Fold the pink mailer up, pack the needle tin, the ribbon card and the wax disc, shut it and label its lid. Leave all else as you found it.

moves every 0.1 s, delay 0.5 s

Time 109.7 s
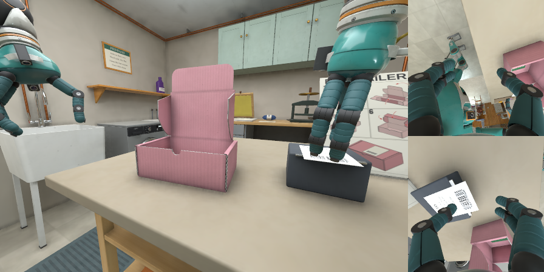C510 R557512301499599516436512424071t500455646i512543647m488543647e613463243 L427506319538591482568486572077t500548645i512454647m488453646e378435263 E526510

R537501486500469496500
R537501486501468496500
R537502486501469496500e511495469
R537502486501469495500
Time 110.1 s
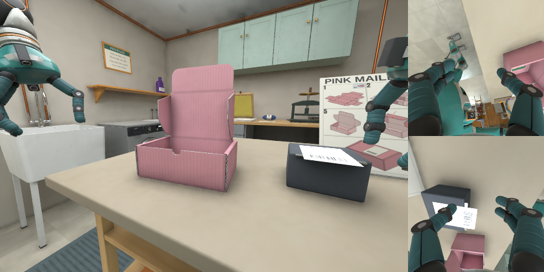C510 R574513295498599515479515403071t500455646i512543647m488543647e623464229 L427506319538591482568486572077t500548645i512454647m488453646e378435263 E526510

R537501487501469495500
R538502486501468496500
R537501486501468496500
R537501486501469496500
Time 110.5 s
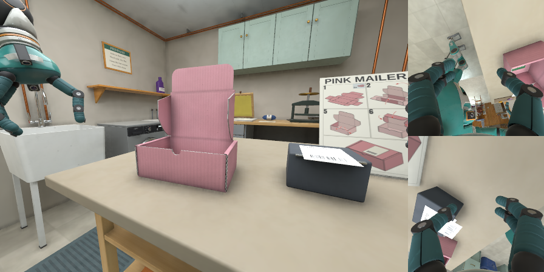C510 R590514289497599515527515405071t500455646i512543647m488543647e629463215 L427506319538591482568486572077t500548645i512454647m488453646e378435263 E526510

R537502486501469496500
R537502487502469496500
R537501487502469496500
R537501486501469495500
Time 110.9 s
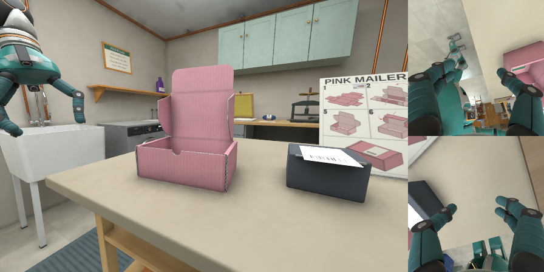C510 R609515282496599515573513433071t500455646i512543647m488543647e632462203 L427506319538591482568486572077t500548645i512454647m488453646e378435263 E526510

R537502486501469495500
R537502486502468496500
R537502486502468496500
R537501486502469496500
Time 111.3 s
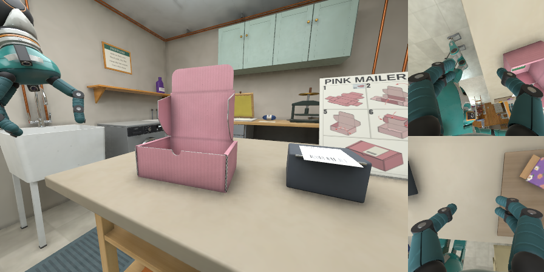C510 R623515277494599515594510468071t500455646i512543647m488543647e633461194 L427506319538591482568486572077t500548645i512454647m488453646e378435263 E526510

R537501487502469496500
R537502486502469496500e500498497
R533501487502471496500
R519500493501483497500
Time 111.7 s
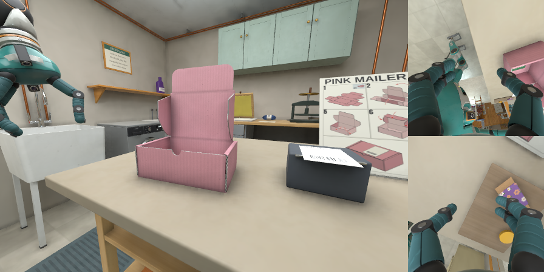C510 R640516271494599514599504515071t500455646i512543647m488543647e633461188 L427506319538591482568486572077t500548645i512454647m488453646e378435263 E526510

hold
hold
hold
R500500500
